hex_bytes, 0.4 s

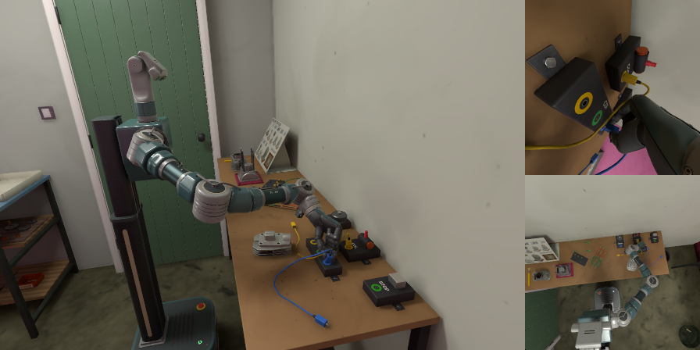R 170 532 716, -22 54 -81, 97 23 -11, 0, tips 7 41 122, 15 64 127, 7 45 62, -10 43 56, -22 42 51. Base. Camera 581, -2 35 94, 100 5 0

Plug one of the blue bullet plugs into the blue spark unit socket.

764826756800800800FFF8008008008008008008008008008008008008008008007FE8007FD
